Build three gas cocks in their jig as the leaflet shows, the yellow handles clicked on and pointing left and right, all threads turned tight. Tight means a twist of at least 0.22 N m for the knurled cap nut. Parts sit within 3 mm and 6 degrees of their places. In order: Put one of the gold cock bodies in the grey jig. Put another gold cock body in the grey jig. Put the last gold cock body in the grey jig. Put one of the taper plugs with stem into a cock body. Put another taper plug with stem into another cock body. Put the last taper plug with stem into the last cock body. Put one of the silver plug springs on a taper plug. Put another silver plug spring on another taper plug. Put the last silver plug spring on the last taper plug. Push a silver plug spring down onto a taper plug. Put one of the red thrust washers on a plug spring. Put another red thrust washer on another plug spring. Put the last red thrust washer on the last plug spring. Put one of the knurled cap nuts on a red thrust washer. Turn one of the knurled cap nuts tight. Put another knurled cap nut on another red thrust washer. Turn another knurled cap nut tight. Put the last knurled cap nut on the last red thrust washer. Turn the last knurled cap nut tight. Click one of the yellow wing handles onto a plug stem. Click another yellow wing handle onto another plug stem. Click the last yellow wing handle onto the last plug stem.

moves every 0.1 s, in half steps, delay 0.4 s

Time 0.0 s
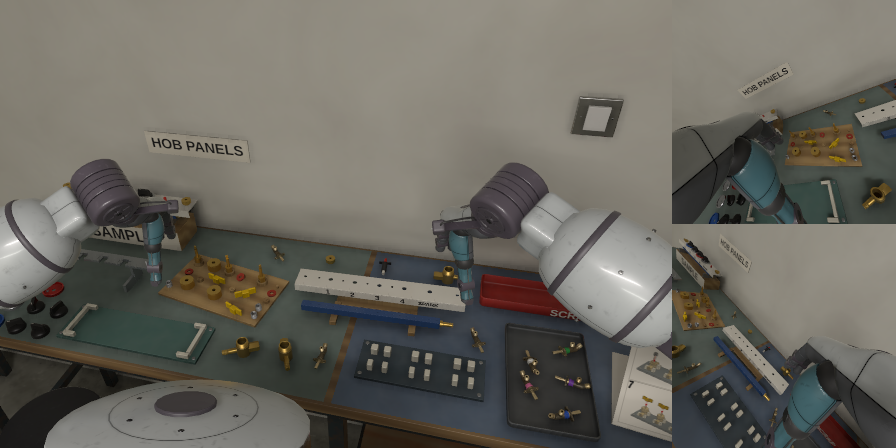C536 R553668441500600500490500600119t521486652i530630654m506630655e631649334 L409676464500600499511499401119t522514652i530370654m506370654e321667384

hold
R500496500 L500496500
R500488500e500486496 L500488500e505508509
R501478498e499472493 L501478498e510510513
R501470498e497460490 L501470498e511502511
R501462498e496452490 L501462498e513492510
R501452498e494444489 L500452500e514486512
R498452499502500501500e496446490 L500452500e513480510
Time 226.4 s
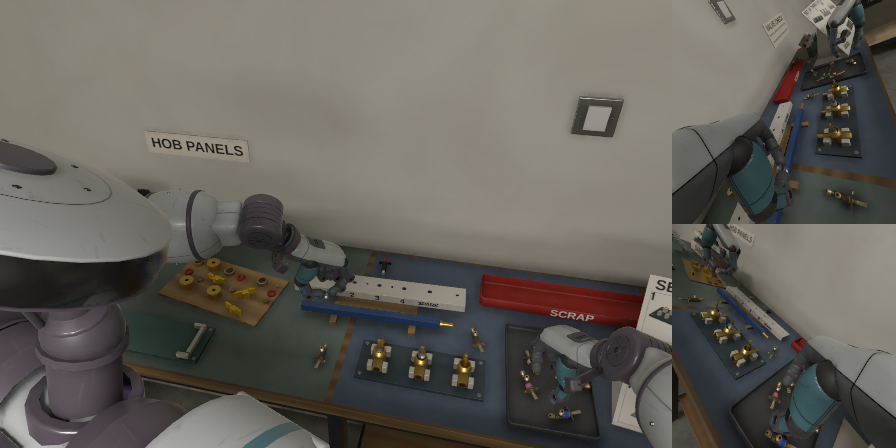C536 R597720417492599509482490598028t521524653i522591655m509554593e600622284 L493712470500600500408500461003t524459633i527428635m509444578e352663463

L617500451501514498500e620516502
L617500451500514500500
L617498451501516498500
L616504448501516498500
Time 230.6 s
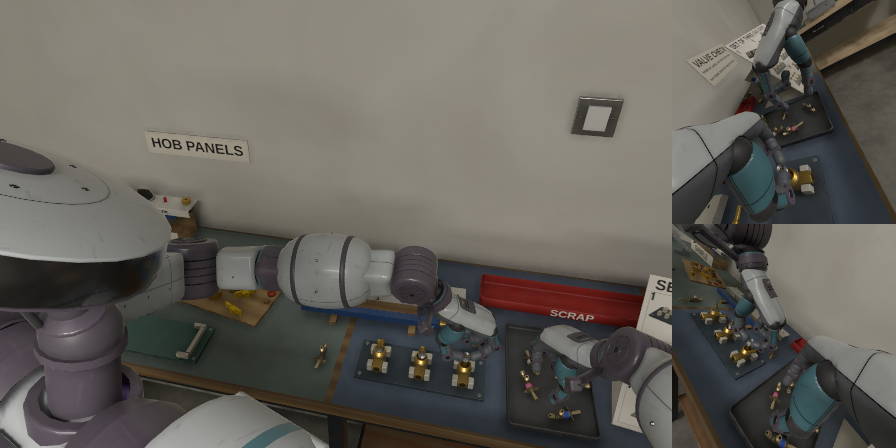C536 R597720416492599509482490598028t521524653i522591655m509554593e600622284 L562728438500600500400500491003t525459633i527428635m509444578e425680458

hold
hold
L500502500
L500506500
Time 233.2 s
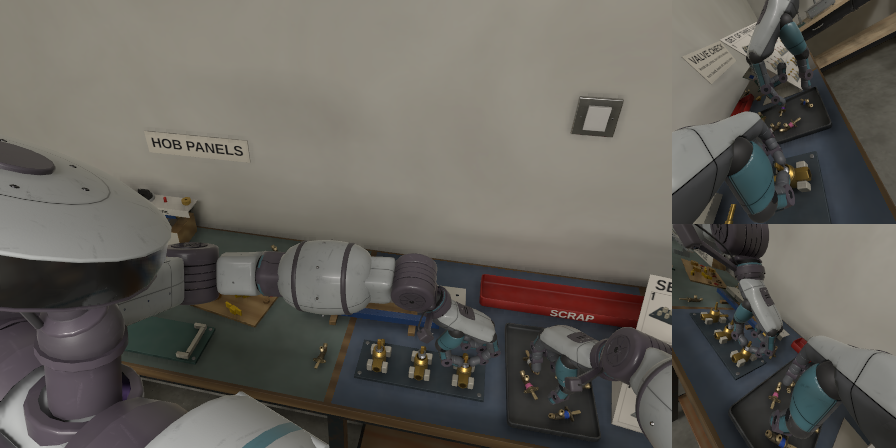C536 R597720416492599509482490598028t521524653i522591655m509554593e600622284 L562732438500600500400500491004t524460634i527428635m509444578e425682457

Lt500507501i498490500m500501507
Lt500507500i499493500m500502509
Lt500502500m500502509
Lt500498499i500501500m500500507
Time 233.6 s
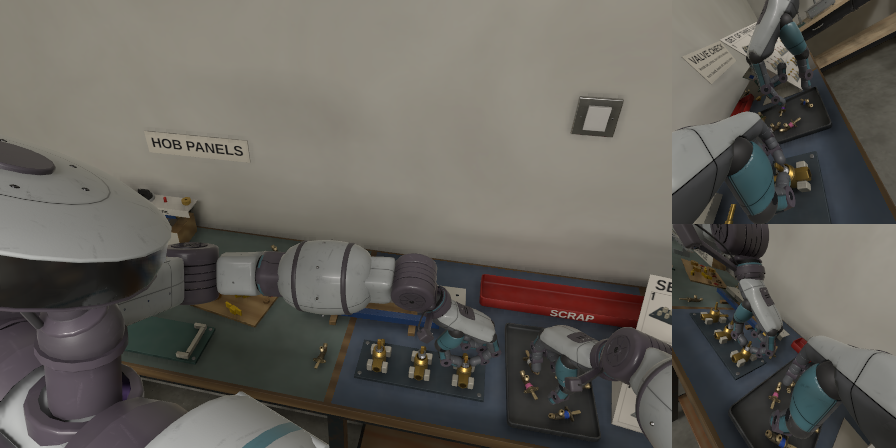C536 R597720416492599509482490598028t521524653i522591655m509554593e600622284 L562732438500600500400500491006t524462634i527426635m509444578e425682457

Li500501500m500500505
L500488500
L500472500t500499500m500500502
L497454503t500499500
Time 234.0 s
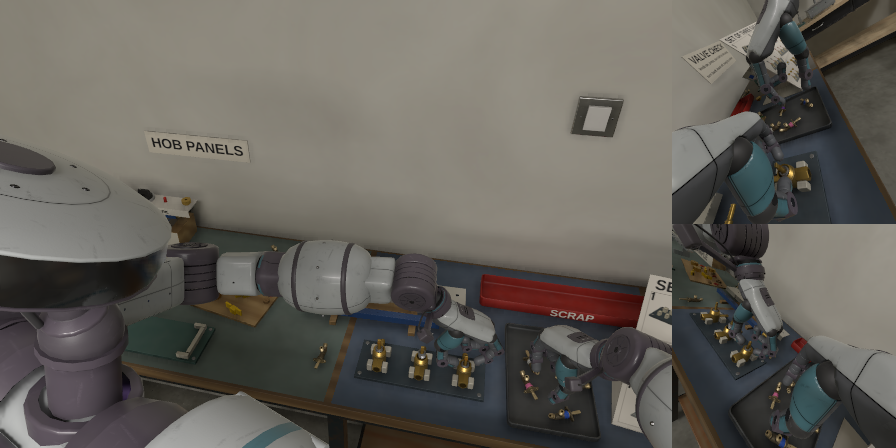C536 R597720416492599509482490598028t521524653i522591655m509554593e600622284 L562732438500600500400500491017t524468634i526418635m509446587e425682457

L488444504
L468452509
L446474517
L431496519
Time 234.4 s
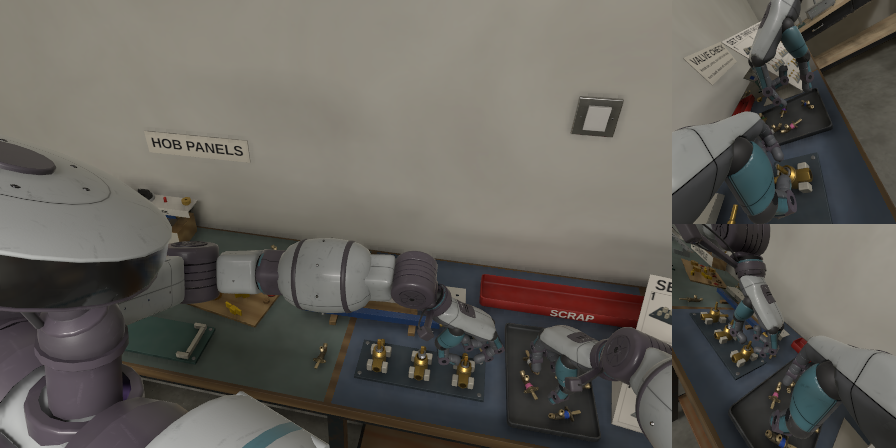C536 R597720416492599509482490598028t521524653i522591655m509554593e600622284 L562730438500600500400500491013t524466633i526419635m509446592e425681457

L426502522e428494518
L436510519
L448528516
L468544509
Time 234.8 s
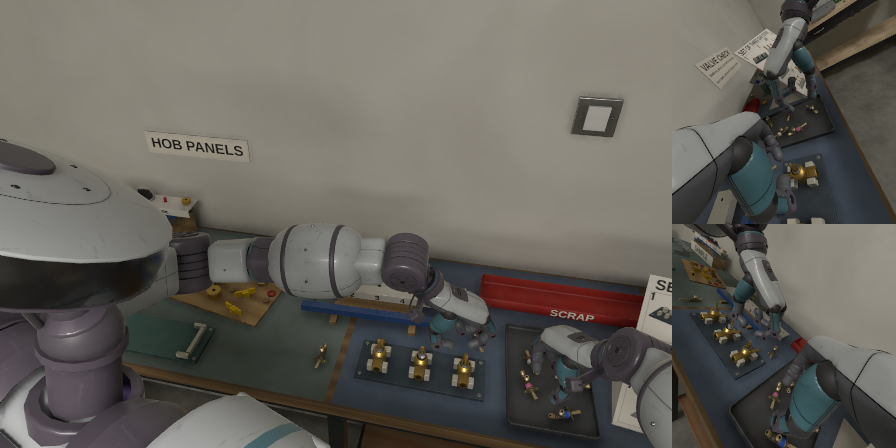C536 R597720416492599509482490598028t521524653i522591655m509554593e600622284 L556721440500600500400500491013t524465633i526419635m509446593e419678461

L487544505
L500532500
L501522498
L500510500
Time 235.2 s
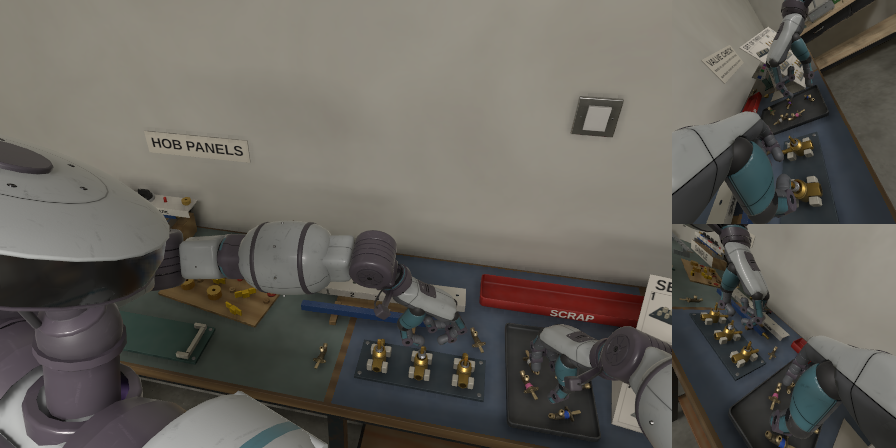C536 R597720417492599509482490598028t521524653i522591655m509554593e600622284 L543723443500600500400500491013t524465633i526419635m509446593e405678463

L500502500
hold
hold
hold
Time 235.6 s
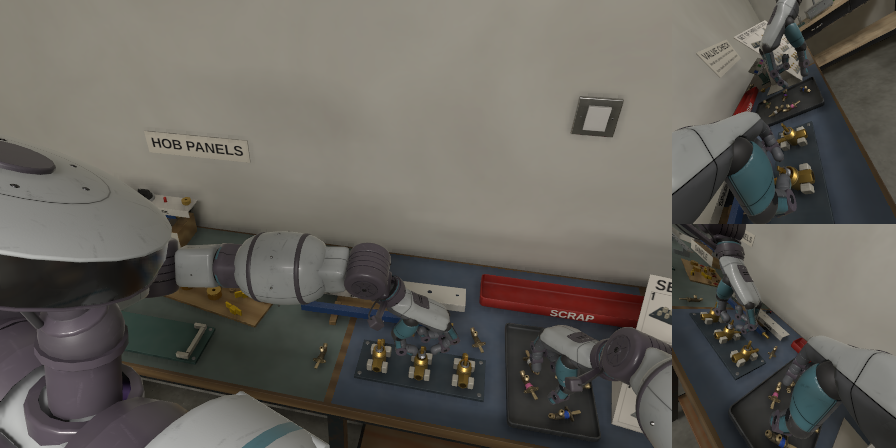C536 R597720416492599509482490598028t521524653i522591655m509554593e600622284 L541730444500600500400500491013t524465633i526419635m509446593e403681462

Lt500497500i500504500
Lt500496500i500505500
hold
Lt500497500i500505500
Lt500503500i500505500
Li501505500
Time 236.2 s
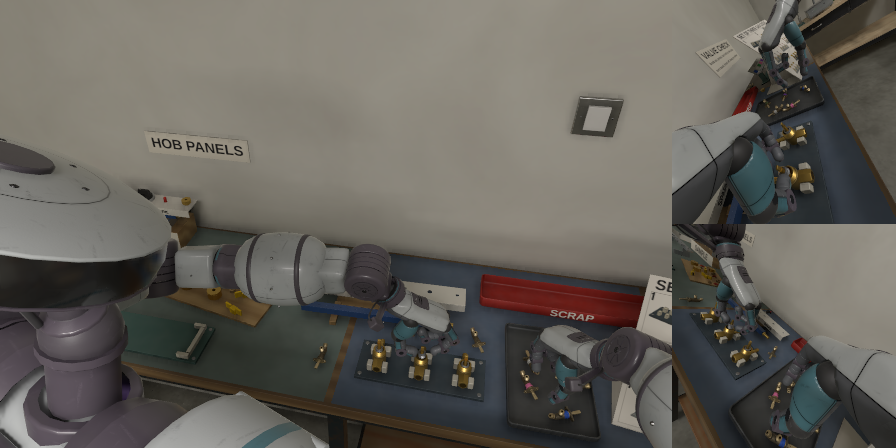C536 R597720416492599509482490598028t521524653i522591655m509554593e600622284 L541731444500600500400500491012t524464633i526419635m509446593e403681461

Li501505500
Li500505500
Li500505500
Li500502500
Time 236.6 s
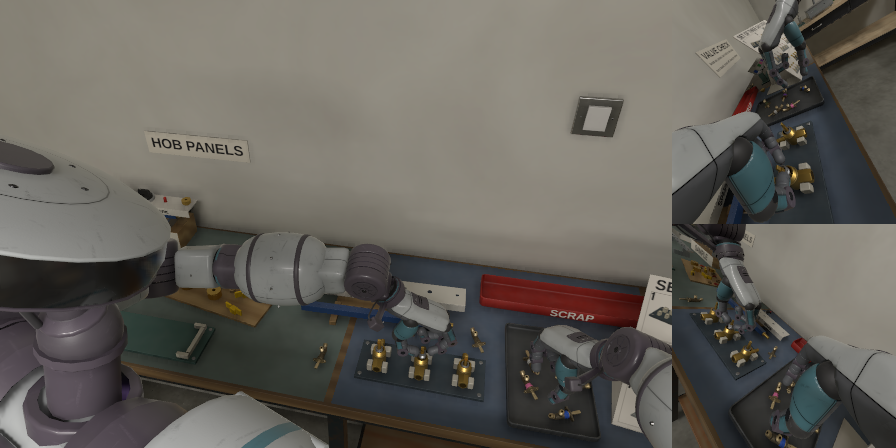C536 R597720416492599509482490598028t521524653i522591655m509554593e600622284 L541731444500600500400500491006t524461633i527426636m509446593e403681461

Lt500497499i500502499m500500499
Lt501494499i501503498m500500496
Lt501493498i501504497
Lm500500496
